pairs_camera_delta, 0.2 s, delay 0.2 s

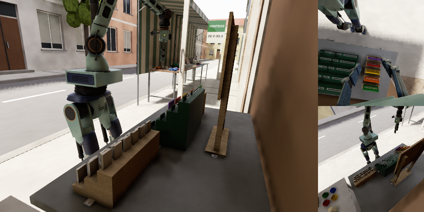R 26 -334 1256, -5 96 28, -3 -28 96, 73. Base. Camera 422, 4 -96 -29

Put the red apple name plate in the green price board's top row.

position x=+37 y=+59 z=+16 rotation rx=+1.1 ry=-16.3 rz=-5.1 grip=-49 | base forward=+0 left=+0 turn_left=+0.0
